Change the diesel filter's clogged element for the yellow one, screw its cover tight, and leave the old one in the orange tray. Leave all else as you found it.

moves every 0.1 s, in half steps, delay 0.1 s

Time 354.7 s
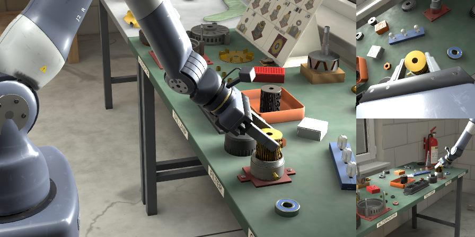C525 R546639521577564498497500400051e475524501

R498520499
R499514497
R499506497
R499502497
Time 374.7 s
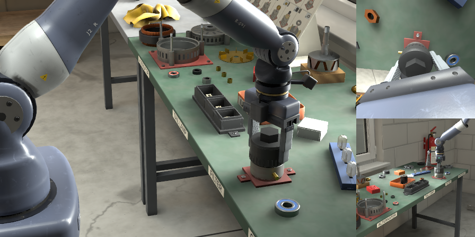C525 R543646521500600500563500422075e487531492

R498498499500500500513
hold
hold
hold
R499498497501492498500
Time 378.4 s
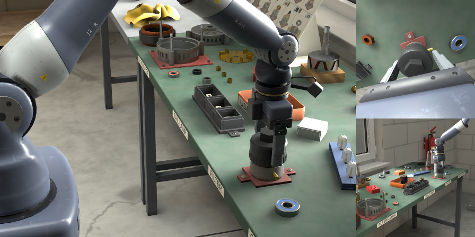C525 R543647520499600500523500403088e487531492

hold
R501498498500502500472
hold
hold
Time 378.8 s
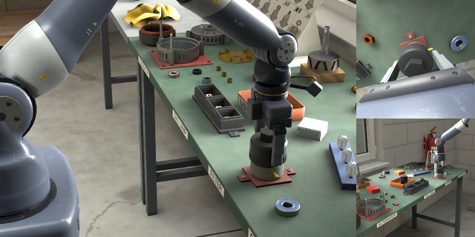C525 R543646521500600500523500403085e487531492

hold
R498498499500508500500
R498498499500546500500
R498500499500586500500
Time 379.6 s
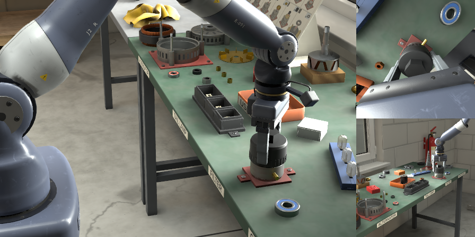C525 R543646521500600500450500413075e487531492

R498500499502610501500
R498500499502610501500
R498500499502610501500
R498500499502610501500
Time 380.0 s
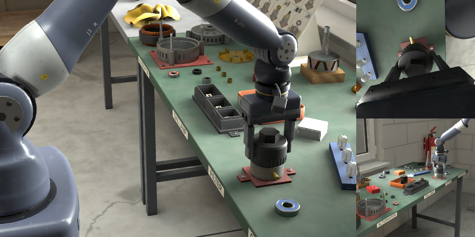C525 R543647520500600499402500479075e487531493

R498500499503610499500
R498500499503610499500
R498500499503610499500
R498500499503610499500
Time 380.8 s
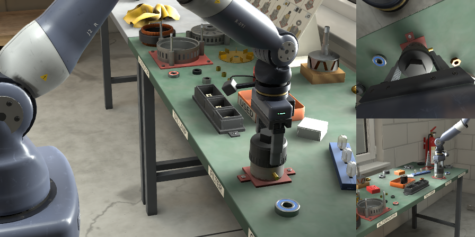C525 R543647521500600499478501598075e487531493

R498500499503610499500
R498500499503610499500
R498500499503610499500
R498500499501612498500
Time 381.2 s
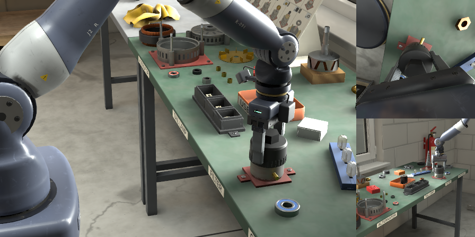C525 R543647521499600499565501576075e487531493

R498500499501610498500
R499500497501610498500
R499500497501610498500
R499500497501610498500
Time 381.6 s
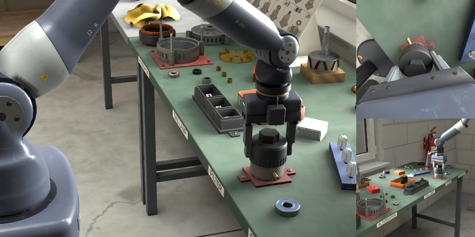C525 R543647521499600500600501502075e488531493

R499500497501610498500
R498500499501604498500
R498500499501564498500
R498498499501524498500
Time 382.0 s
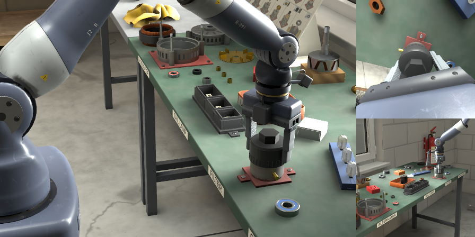C525 R543647521499600500571501429075e488531492

hold
hold
R499498497501498498513
hold
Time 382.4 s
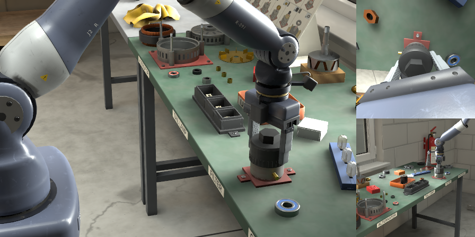C525 R543647521499600500562500422075e488531492

hold
R500498500
R498498499500492500500
R498498499498454499500
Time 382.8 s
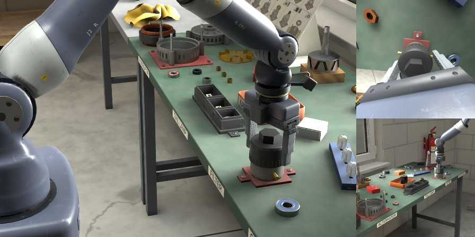C525 R543647521500600500563500422088e487531492

R498498499498414499500
R498498499500396500500
R499498497500394500500
R501498498501392498500
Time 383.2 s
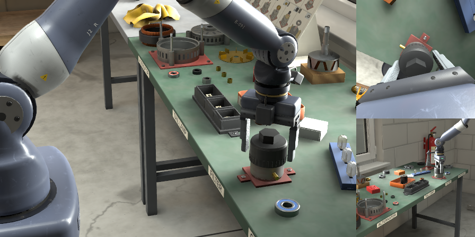C525 R543647521500600499594500466088e487531493

R498498499501392498500
R498498499500392500500
R498498499500392500500
R498500499500392500500
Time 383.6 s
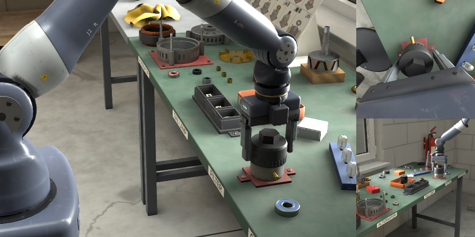C525 R543647521500600500594500535088e487531492

R499498497500402500500
R499498497500438500500
hold
hold
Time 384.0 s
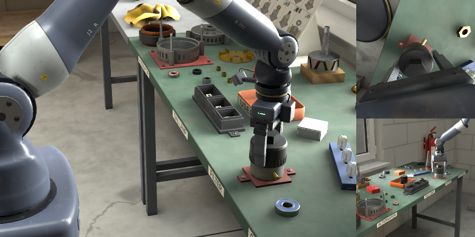C525 R543647521500600500542500591088e487531492

R498498499500500500500
hold
R498498499500500500472
hold
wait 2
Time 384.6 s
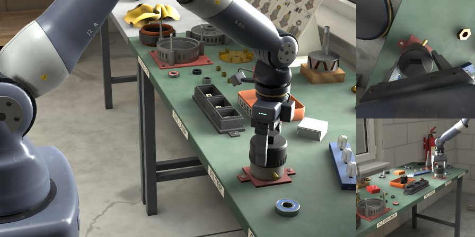C525 R543647521500600500541500591079e487531492

hold
hold
R499500497500508500500
R499500497500544500500
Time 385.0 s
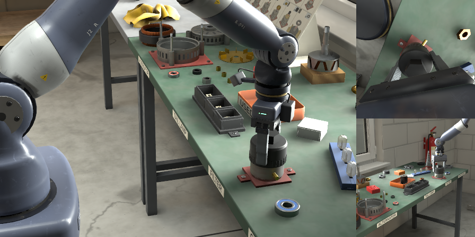C525 R543647521500600500541500591074e487531492

R499500497500582500500
R499500497500600500500
R499500497500602500500
R499500497500602500500
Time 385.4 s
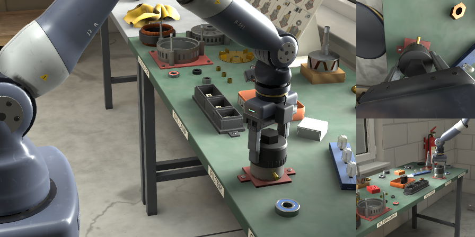C525 R543647521500600500575500567074e487531492

R499500497500600500500
R499500497500586500500
R499500497500568500500
R499500497500550500500
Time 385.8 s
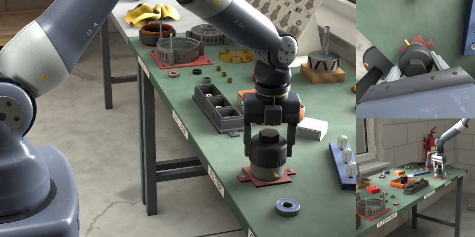C525 R543647521500600500600500491074e487531493

R497500496502540501500
R497500496502524501500
R498498499500516500500
hold
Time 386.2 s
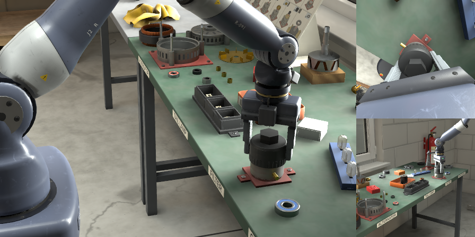C525 R543647521500600500594500466075e487531492

hold
R498498499500510500529
hold
hold
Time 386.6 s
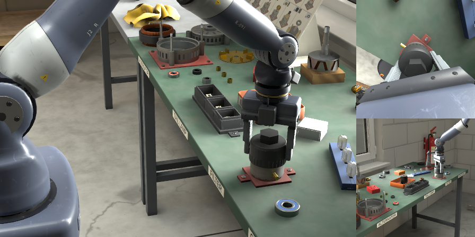C525 R543647521500600500594500465079e488531492

hold
hold
hold
R499496497
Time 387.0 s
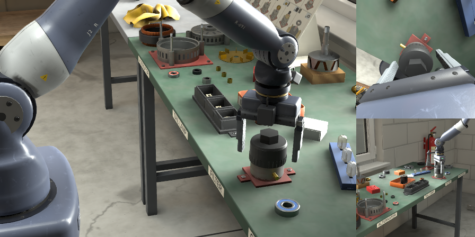C525 R543647521500600500592500462104e488531493

R499482497
R498464499
R498436499
R497418498503500499500
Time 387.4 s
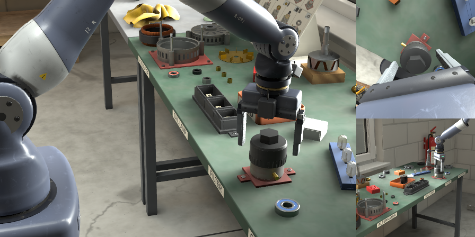C525 R543642521500600500592500462104e486529492

R492422498513500493500
R486442497524500490500
R482458495529500489500
R480474495532498488500
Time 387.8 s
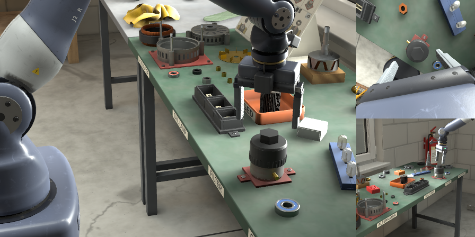C525 R541627520505599512592500462104e478520486

R480480495532498488500
R481480494532500488500
R482480495532500488500
R482480495530500487500
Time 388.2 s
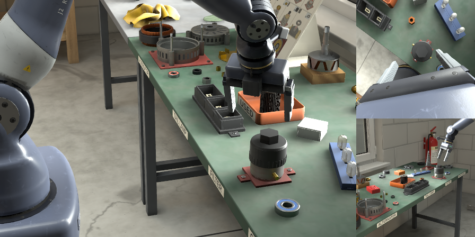C525 R537623520514592535593500462104e470513478

R487484495524500490500
R490490497515500494500
R496496500506500497500
R498498499503500499500
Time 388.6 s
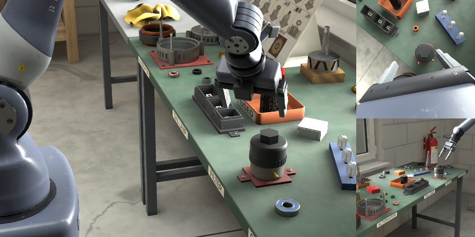C525 R535620519520585548593500462104e466510474

R498498499
hold
hold
hold
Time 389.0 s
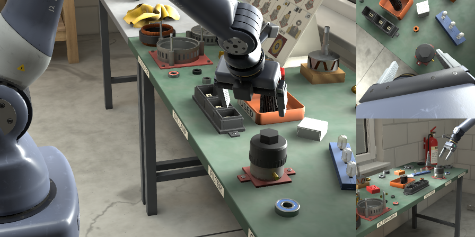C525 R534620519520585549593500462104e466509473

hold
hold
hold
hold
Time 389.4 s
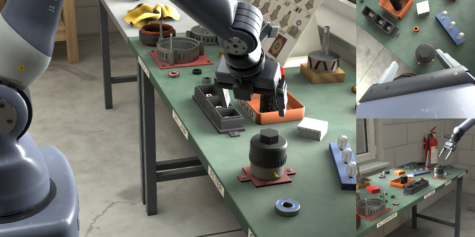C525 R534620519520585549593500462104e466509473

hold
hold
hold
hold
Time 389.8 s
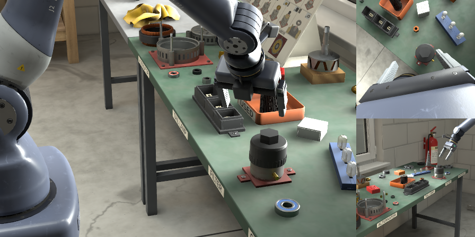C525 R534620519520585549593500462104e466509473

done
